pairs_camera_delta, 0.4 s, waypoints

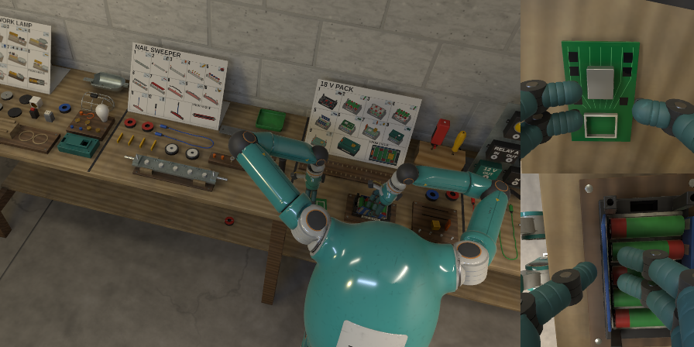R 413 132 1775, -33 56 76, 23 -73 64, 15, tips 0 -17 145, 12 16 147, -12 15 146. L 186 90 1835, -6 65 76, 11 -75 65, 34, tips 0 26 130, 12 -25 131, -12 -25 131. Base. Camera 1485, 6 -65 -76

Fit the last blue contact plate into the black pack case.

R: position x=+0 y=+0 z=+0 grip=-11 thumb thumb_x=+0 thumb_y=+5 thumb_z=+0 index index_x=+0 index_y=-7 index_z=+0 middle middle_x=+0 middle_y=-5 middle_z=+0 | L: position x=+0 y=+0 z=+0 grip=+1 thumb thumb_x=+0 thumb_y=+0 thumb_z=+0 index index_x=+0 index_y=+0 index_z=+0 middle middle_x=+0 middle_y=+0 middle_z=+0 | base forward=+0 left=+0 turn_left=+0.0
